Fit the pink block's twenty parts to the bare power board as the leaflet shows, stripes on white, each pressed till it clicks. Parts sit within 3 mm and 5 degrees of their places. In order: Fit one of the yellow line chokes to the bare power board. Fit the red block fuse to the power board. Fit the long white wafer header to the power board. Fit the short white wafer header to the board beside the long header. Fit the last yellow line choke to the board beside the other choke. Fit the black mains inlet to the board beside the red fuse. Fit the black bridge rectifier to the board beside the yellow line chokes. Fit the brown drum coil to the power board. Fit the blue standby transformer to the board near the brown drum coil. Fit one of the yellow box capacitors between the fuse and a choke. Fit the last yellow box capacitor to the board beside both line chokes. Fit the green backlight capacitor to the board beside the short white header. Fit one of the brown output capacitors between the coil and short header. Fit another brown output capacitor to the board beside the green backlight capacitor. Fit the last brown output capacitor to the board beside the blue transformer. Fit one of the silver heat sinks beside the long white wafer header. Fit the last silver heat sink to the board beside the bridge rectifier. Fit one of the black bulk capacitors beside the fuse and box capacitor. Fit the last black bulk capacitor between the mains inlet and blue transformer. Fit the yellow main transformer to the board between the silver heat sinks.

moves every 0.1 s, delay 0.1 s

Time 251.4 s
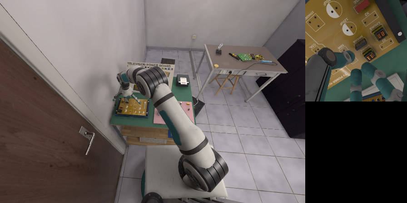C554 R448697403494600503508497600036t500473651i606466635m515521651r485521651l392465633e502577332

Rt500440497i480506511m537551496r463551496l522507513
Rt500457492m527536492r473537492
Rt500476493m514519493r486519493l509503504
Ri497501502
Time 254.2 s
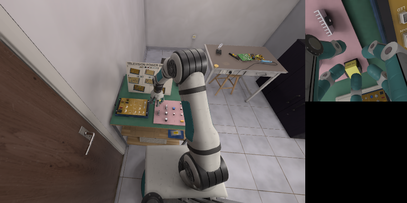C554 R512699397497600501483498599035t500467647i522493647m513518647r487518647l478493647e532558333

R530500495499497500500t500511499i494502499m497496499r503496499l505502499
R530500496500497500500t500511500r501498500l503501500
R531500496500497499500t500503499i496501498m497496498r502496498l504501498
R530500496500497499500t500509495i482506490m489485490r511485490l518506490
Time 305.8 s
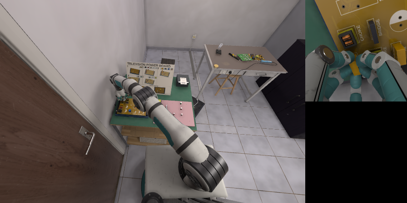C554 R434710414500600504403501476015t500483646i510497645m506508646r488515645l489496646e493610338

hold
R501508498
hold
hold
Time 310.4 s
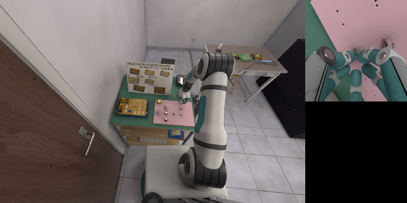C554 R566707405500600500402500481018t500483647i516495646m510514646r490514647l484495646e558566341

hold
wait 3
R500500499
R499500500
hold
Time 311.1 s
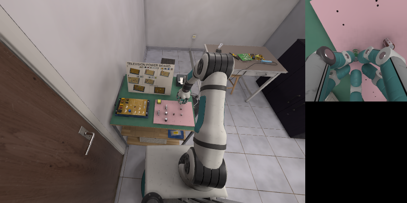C554 R566708406500600500402500481018t500483647i516495646m510514646r490514647l484495646e557566341

hold
R501499498
R501500498
R501505499
R501511499500499501500
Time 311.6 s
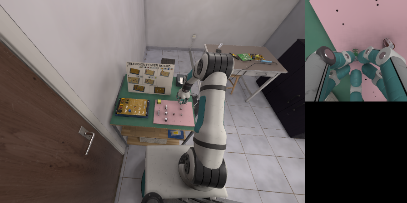C554 R566708406500600500402500481018t500483647i516495646m510514646r490514647l484495646e558567341

R501513499
R501512499t500502500i499500500m500499500r501499500l501500500
R501507499t500505500i496501500m498496500r503496500l504501500
hold
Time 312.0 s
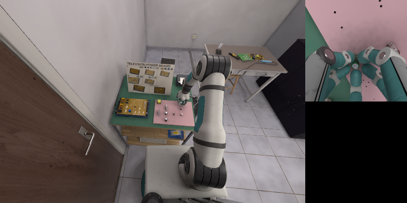C554 R566714405500600499402499481017t500484647i516495646m510514646r490513647l484495646e558570343

Rt500505500i495502500m497496500r503496500l504502500
Rt500505500i495502500m497496500r504495500l504502500
Rt500500499i495502500m499500500r501499499l503501500
Rt500502499i498501499m498498499r502497498l502501499
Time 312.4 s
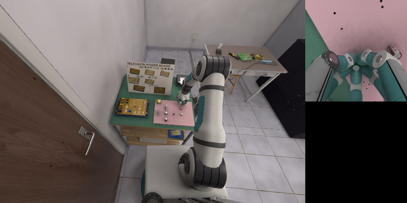C554 R566714406500600500402500481009t500488648i512496648m508510648r492511648l487496647e558570343

Rt500514491i483505488m489485488r512483487l517506488
Rt500525484i470510474m481473475r520472474l531510475
Rt500530476i462512462m476467462r525466461l538512463
Rt500529477i463512464m477468464r524466462l537512465
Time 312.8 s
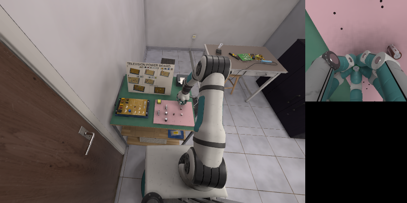C554 R566714405500600500402500481006t500490646i510497646m506509646r493510647l489496646e558570343

R500495499i464512465
R500489499
R500481499
R500475499501501500500
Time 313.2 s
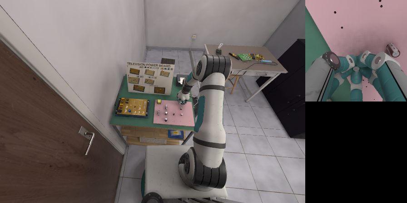C554 R566711405500600500402500481005t500490646i510497646m506509646r494510647l490497646e558567342

R495473498500508500500
R488474496500516500500
R479480493500525500500
R472487491500531500500
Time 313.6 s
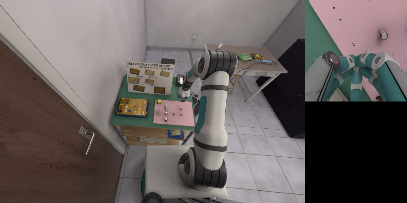C554 R562700405500600501400500498005t500490646i510497646m506509646r494510647l490497646e555560336

R468493490500534500500
R468497490500534501500
R468499490500534501500
R468499489500535501500t500528478i464511466l536513466
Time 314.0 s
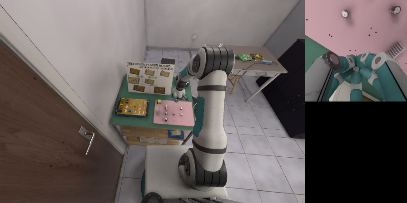C554 R548697400500600501411500547005t500490646i510497646m506509646r494510647l490497646e548556334

R468499489500535500500
R468499489500534500500
R468499490500534501500
R469499490500534501500
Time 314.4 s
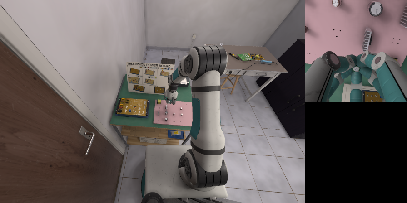C554 R534697396501600501446500584005t500490646i510497646m506509646r494510647l489497646e540555332

R469499490500534501500
R468499490500534501500
R468499489500535500500
R468499489500535500500
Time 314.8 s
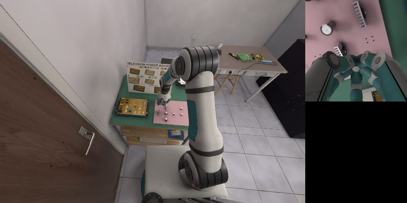C554 R520697392501600501495499600005t500490646i510497646m506509646r494510647l489497646e533554330

R468499490500534501500
R469499490500534501500
R469499489500534500500
R468499489500534500500
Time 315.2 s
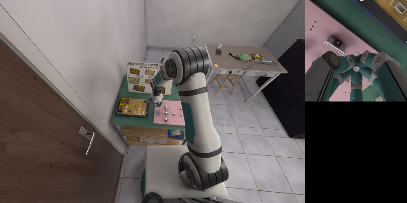C554 R505697387501600500546499589005t500490646i510497646m506509646r494510647l489497646e526554328

R468499490501534500500
R469499490501535501500
R469501490500535501500m478467463r523465461
R470504490500533500500
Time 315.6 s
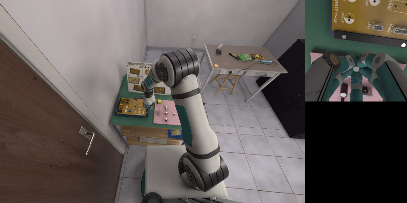C554 R491697383501600501584499554005t500490646i510497646m506509646r494510647l489497646e519556326

R475508492500528500500
R482511494500521501500
R492514496500511501500
R498515498
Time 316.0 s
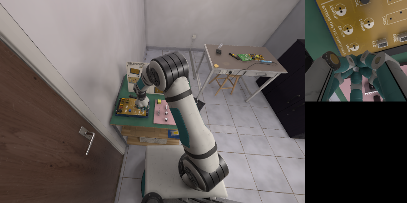C554 R481702380502600500598499520005t500490646i510497646m507509646r494510647l489497646e513560327

R501512499
R501507499
hold
R501500499
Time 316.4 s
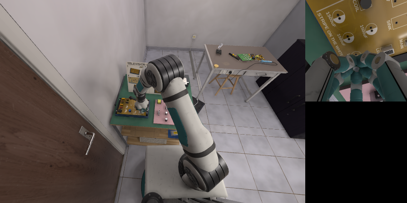C554 R481707380501600500598499519005t500490646i510497646m507509646r494510647l489497646e512562328

hold
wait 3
R502499499
hold
hold
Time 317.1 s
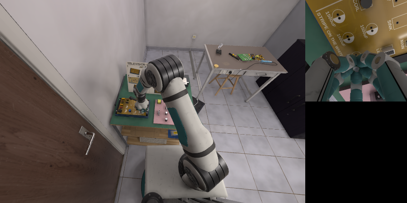C554 R481707380501600500598499519005t500490646i510497646m507509646r494510647l489497646e512562328

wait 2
R500499500500499499500
R500501500t500528479m477468463l535514466
R500503499
R501503499
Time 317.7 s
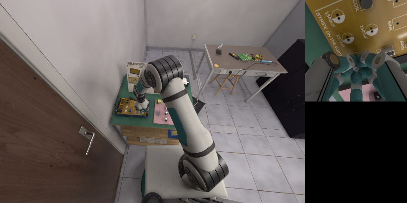C554 R481708380502600500598498520005t500490646i510497646m506509646r494510647l489497646e512563329

R501502499
R501501499
hold
hold
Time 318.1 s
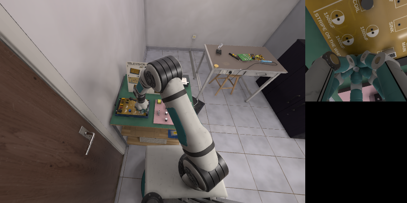C554 R481709380502600500598498520005t500490646i510497646m506509646r494510647l489497646e512563329

R501501499
R501504499
R501506499
R501508499
R501508499
Rt500528478i464511465m477468465r524467463l536512466
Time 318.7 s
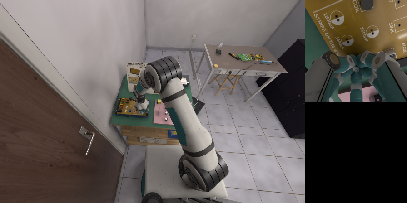C554 R481709381502600500598498520005t500490646i510497645m506509646r494510647l490497645e511564330

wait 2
R502503499
R502499499t500522484i471509476m482474475r519473474l529509476
R501499499t500508495i489504493m493490493r507490493l511504493
R501499499t500499500i499500500m499500500r501500500l500501500
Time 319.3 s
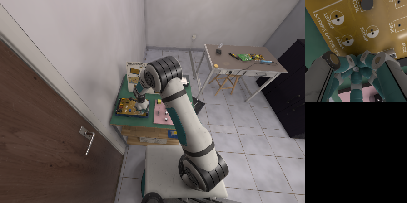C554 R481709380502600500598498520006t500490646i510497646m506509646r493510647l489496646e512564329

Ri500500499m500501500r500501500l500500499
Ri500500499l500500499
Rt500500499i500500499m500500499r500500499l500500499
Rt500498499i502500499m501502499r499502499l498500499
Rt500497499i503499499m502502499r498502499l497499499
Rt500497499m502502499r498502499
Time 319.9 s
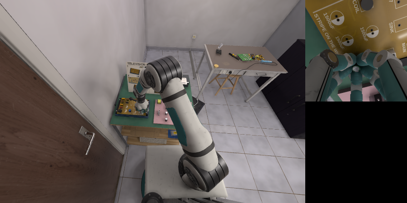C554 R481709380502600500598498520012t500487646i513496645m508512646r492512647l486496645e511564329

Rt500498500i502499500m501501500l499500500
R501498499t500499501i501499501m501501501r499501500l500500501
R501496499t500499501i501499501
R501493499l500500501
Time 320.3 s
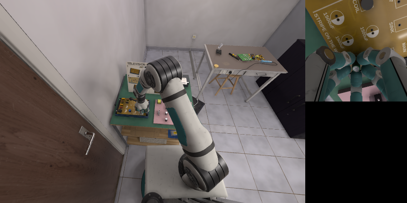C554 R481709380502600500598498520017t500484646i515495645m510514646r490514646l485495646e512563329

R501488499i501500501
R503483499
R514482498
R527483497
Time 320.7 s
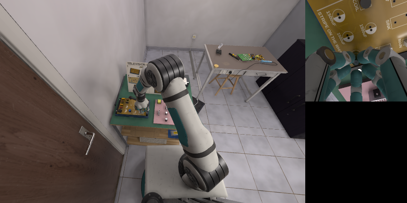C554 R482703380502600500598498520018t500484646i516495647m510514646r490514646l484495646e514559327

R538488497
R546494497
R549498497
R550499496
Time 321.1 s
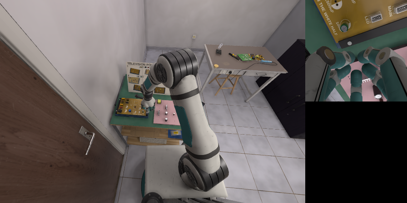C554 R499700379502600500598498520018t500484646i516495647m510514646r490514646l484495646e524553326

R550499496500501500500
R549499496
R549499496500500500500
R549499496
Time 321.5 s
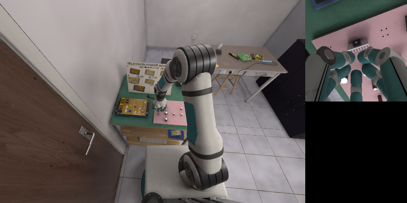C554 R520700378501600500598499519018t500484646i516495647m510514646r490514646l484495646e535550326

R550499496500500500500
R550500496
R549500496
R549500496500500500500
